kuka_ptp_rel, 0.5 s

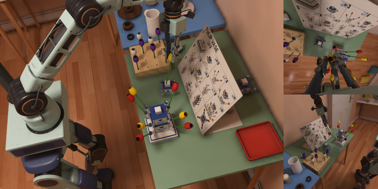R joints -20 47 4 66 -12 80 -3, 570 163 253, -14 -24 -96, 49 -86 14, 27. Torso joints 411. Base. Camera 407 -663 1212, 0 57 -82, 97 -19 -13

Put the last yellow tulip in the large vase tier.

PTP_REL {A1 2.40, A2 0.76, A3 -1.98, A4 3.00, A5 -1.24, A6 -0.42, A7 -0.74}
GRIP(21.8)
